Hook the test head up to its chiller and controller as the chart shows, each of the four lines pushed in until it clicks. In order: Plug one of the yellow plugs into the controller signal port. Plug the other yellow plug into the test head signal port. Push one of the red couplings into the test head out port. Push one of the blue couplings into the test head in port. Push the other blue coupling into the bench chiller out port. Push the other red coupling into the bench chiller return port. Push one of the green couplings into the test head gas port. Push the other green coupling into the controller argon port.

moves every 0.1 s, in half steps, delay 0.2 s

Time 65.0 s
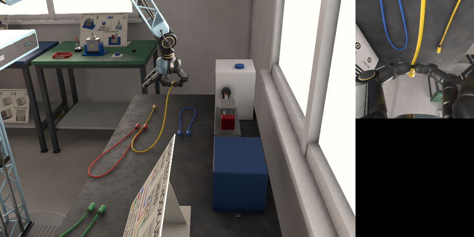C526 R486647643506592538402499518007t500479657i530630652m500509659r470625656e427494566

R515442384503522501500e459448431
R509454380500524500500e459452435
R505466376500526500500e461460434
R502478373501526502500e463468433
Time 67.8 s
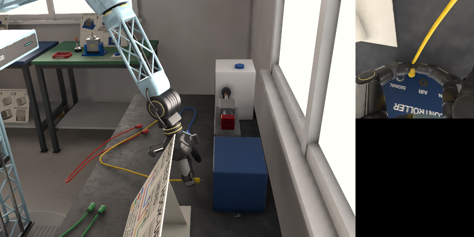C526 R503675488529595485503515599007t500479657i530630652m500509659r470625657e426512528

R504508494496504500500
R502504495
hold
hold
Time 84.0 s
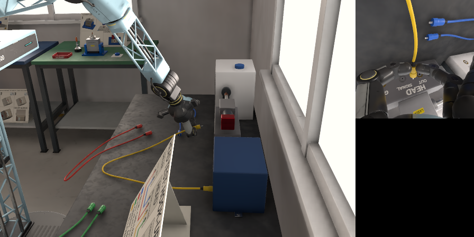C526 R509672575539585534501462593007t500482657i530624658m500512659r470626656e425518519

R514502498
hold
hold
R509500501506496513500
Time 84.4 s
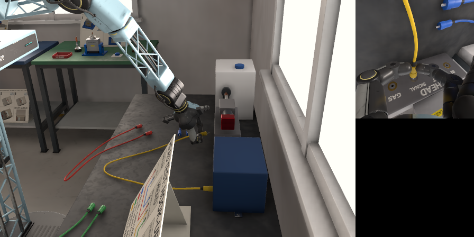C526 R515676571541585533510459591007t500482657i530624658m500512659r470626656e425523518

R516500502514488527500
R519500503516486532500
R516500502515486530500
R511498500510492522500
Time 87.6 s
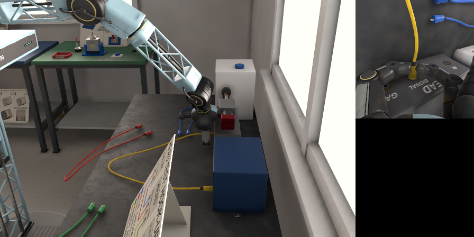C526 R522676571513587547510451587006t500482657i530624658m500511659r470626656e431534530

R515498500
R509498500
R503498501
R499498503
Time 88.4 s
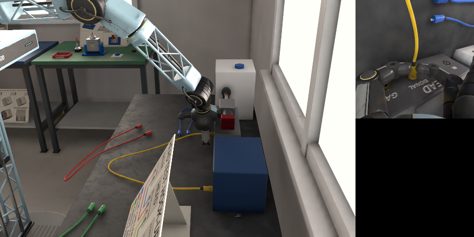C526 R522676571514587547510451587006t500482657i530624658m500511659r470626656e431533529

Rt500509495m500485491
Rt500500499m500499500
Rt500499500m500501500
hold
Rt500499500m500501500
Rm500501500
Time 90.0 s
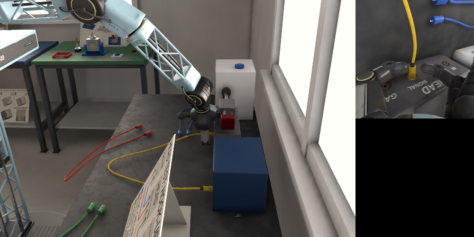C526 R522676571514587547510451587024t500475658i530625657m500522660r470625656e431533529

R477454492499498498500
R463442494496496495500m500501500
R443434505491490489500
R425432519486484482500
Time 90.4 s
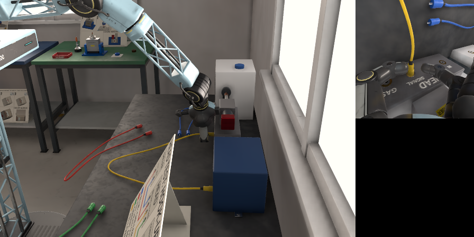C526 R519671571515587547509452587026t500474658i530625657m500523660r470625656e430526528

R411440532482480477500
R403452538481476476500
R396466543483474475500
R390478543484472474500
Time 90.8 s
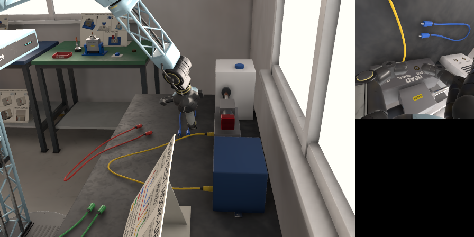C526 R505657573522589540495460591026t500474657i530625657m500524660r470625656e423504524

R386492545487470475500
R386504543488468477500
R393524544488468483500
R403542544486468488500e517516519
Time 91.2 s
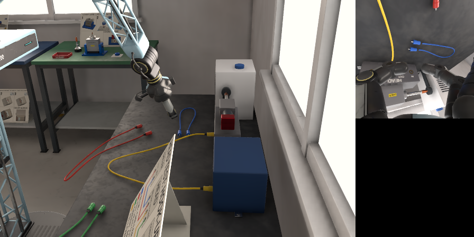C526 R482652582531588535469475592026t500474657i530625657m500524660r470625656e415491521

R423560540483472496500e533526547
R444570533482476503500e545526583
R464570527482482508500e546522607
R477564523482486508500e540522607
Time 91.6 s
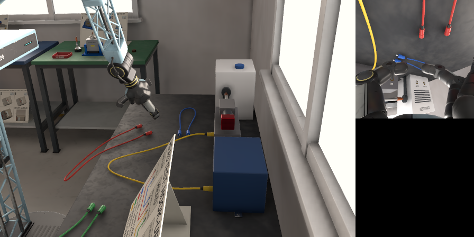C526 R462660591532589533447488584026t500474657i530625657m500524660r470625656e418493525

R487554514486492508500
R494540507492496506500
R496524502
hold
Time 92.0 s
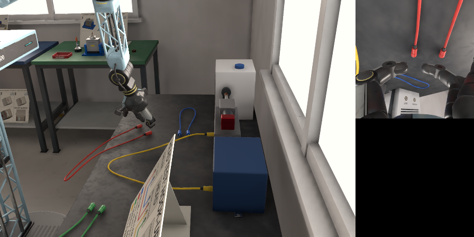C526 R456674596524593526439494579026t500474657i530625657m500524660r470625656e426499543

hold
hold
R500514500
R499530498498498501500
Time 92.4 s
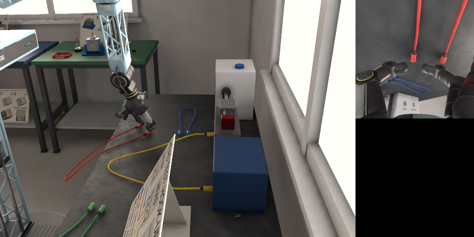C526 R456677596523594525438495578026t500474657i530625657m500524660r470625656e428501546

R497542499
R498546501
R499540498
R499528498
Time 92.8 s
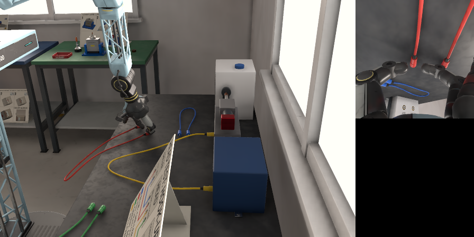C526 R455682596522594524437495578026t500474657i530625657m500524660r470625656e430505547

R500512500
R498506501
Rt500499502
hold
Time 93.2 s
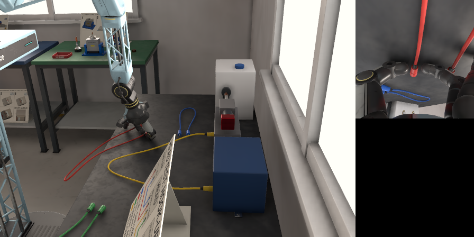C526 R455688596523594524437495578026t500475656i530625657m500524660r470625656e431511547

R498506501t500500502m500499500
Rt500504501m500495500
R499506503
Rm500495500
Rm500495500
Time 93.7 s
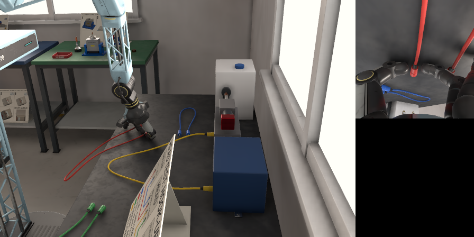C526 R456688595523594524437496578024t500475656i530625656m500523660r470625656e431511548

Rt500502502
Rm500496501
Rt500503501m500496500
Rt500503501m500499500
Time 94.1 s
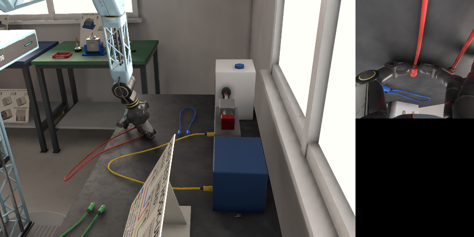C526 R456688596523594524437496578015t500479656i530625656m500517660r470625656e431511548

Rt500502499i500498502m500494497r500499501
Rt500509496i500493506m500483490r500496504
Rt500515491m500472481r500492507
Rt500517490i500493506m500471479r500491507
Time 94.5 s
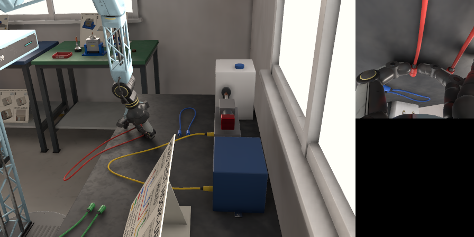C526 R456688596523594524437496578011t500481657i530625656m500515660r470625657e431511548

Rt500519489i500493506m500471480r500492507
Ri500493506m500472481r500492506
Rr500492505
Ri500492506r500492505
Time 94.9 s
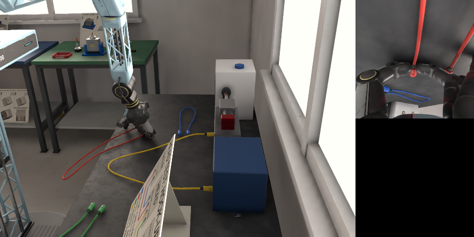C526 R455688596522594524437495578007t500481656i530623658m500512658r470616664e431511547

Rr500493505
Rr500492505
hold
Ri500492506r500499500
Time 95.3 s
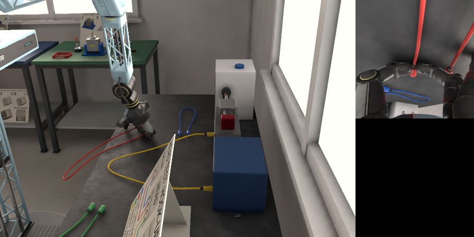C526 R455688596522594525437494578007t500482656i530622659m500512658r470607670e431511547

Rr500500499
Rr500499500
Ri500505495r500508495
Ri500509492r500518488
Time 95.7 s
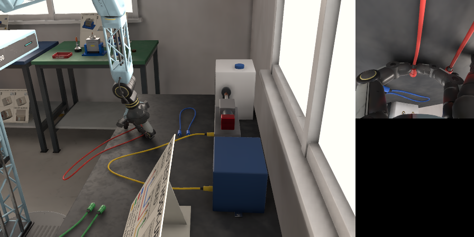C526 R455688596522594525437494578007t500482656i530621659m500512658r470602673e431511547

Ri500510490r500518488
Ri500507494r500517486
Ri500498502
hold
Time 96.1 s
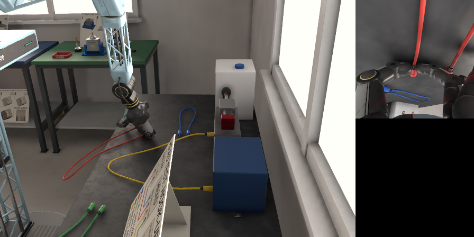C526 R455688596522594524437495578007t500482656i530630651m500512658r470618663e431511547

Ri500496504
hold
hold
hold
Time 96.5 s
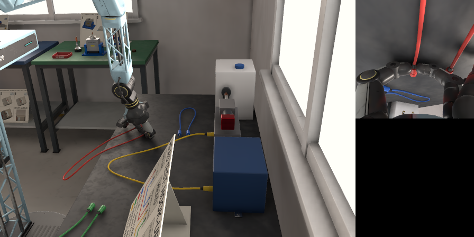C526 R455688596523594524438496578007t500482656i530628654m500512658r470625655e432511548

R500490500
R502474499
R509456500506500498500
R520448500510500498500
R546456502515500495500
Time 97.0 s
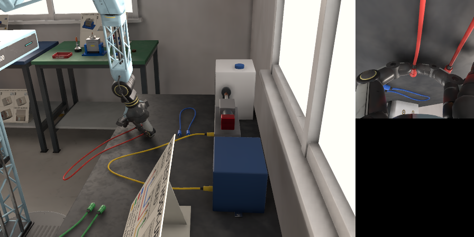C526 R456686596523594524438495578007t500482656i530626655m500512658r470626655e431509548

R578466503521500493500
R603472506519496494500
R617472504513494494500
R622474506507494495500
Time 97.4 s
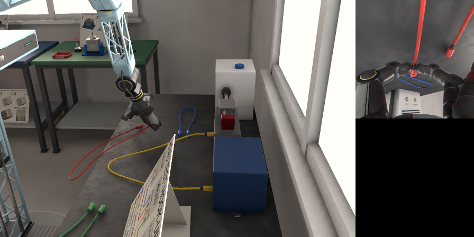C526 R465676597526591533438490577007t500482656i530626655m500512658r470626655e427506534

R623476503502496495500
R618476501498500496500
R610478498495504498500e520502561
R597480497488514503500e521486593
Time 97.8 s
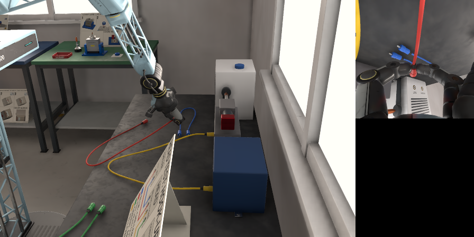C526 R490671598527588539434488574007t500482656i530626655m500512658r470626655e427511530

R579486496483522505500e518476618
R552494495482530508500
R533500495482534508500
R519504494479536507500e504484644
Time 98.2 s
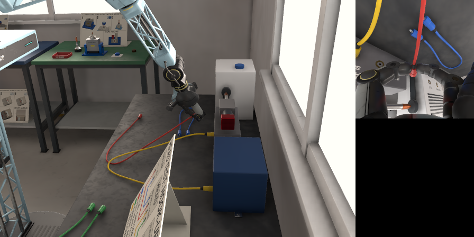C526 R511668597528591530441492580007t500482656i530626655m500512658r470626655e431510546

R509508492477538503500e497490643
R502514488477540501500e492500643
R497520484478542499500e487510645
R493526479478542494500e484526649
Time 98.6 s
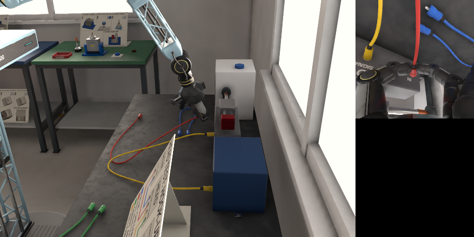C526 R516668595528595511463500593007t500482656i530626655m500512658r470626655e432507572

R490530476480540489500e478534645
R490530476484538487500
R494524476486530488500
R505518482489520490500
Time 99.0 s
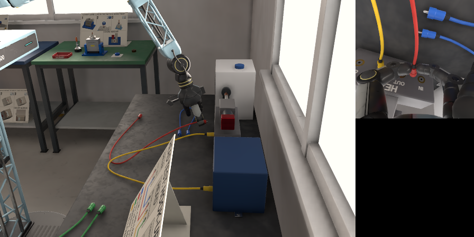C526 R516673590531594490492514599007t500482656i530626655m500512658r470626655e429511599

R512510488
R508504494497504497500
R500500496
hold
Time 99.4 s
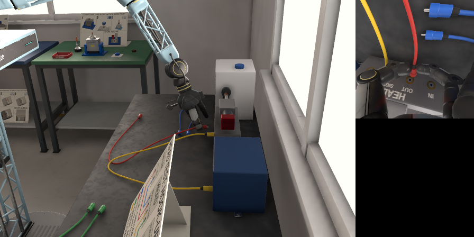C526 R517677587535591478508520598007t500482656i530626655m500512658r470626655e427519614

hold
hold
hold
R504498498
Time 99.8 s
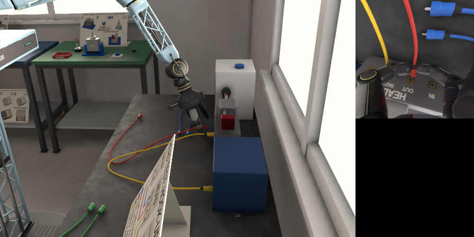C526 R517677586535591478509521597007t500482656i530626655m500512658r470626655e426520615

R507498497
R508498494
R508498494
R509496496
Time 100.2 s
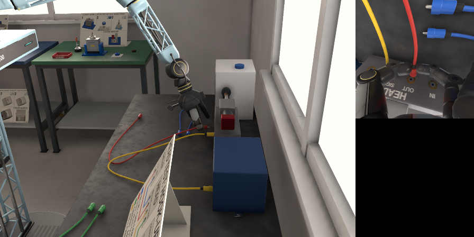C526 R518677586535591478509521597007t500482656i530626655m500512658r470626655e427520614

R510496498
R510498498
R510498498
R510498498
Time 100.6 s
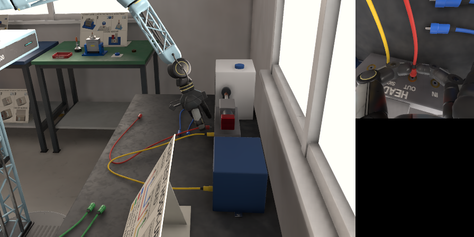C526 R520676585535591477509521597007t500482656i530626655m500512658r470626655e427520613

R510500498
R510500498
R511498500
R511496500
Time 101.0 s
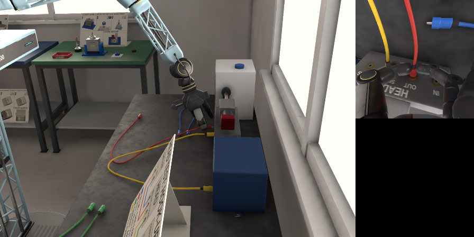C526 R522676585535591477509521597007t500482656i530626655m500512658r470626655e428521612

R511496500
R515496500
R517496499
R519496498
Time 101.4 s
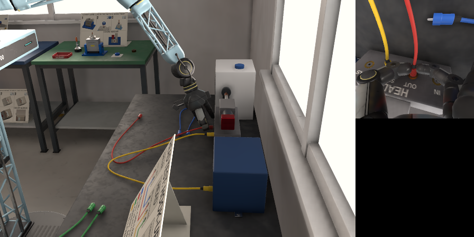C526 R523676584535591477509521597007t500482656i530626655m500512658r470626655e428522611

R522496499
R523496499
R522498499
R522494499
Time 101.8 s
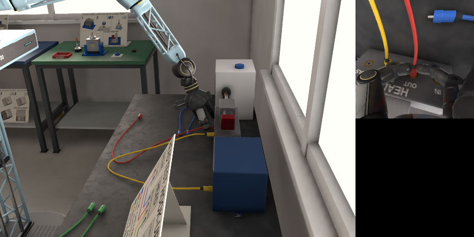C526 R525676584535591477509521597007t500482656i530626655m500512659r470626655e429523610

hold
hold
hold
R513494501
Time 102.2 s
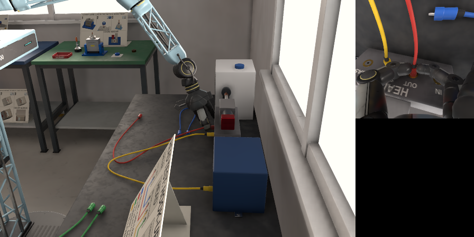C526 R525676584535591477509521597007t500482656i530626655m500512658r470626655e429523610

R507494501
R501496502
R498496501
R496496502
